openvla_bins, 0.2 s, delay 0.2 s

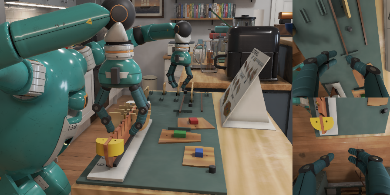R -52 62 692, 2 97 23, 99 2 -16, 34, tips 0 -26 145, 12 25 146, -12 25 147. L 142 -55 1387, -4 97 25, 85 16 -50, 22, tips 0 20 145, 12 -19 147, -12 -19 146. Base. Camera 384, 0 -97 -23

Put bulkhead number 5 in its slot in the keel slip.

128 128 128 128 128 128 69 128 128 128 128 128 128 128 128 128 147 124 159 129 103 123 48 128 128 128 128 128 128 128 128 128 128 128 128
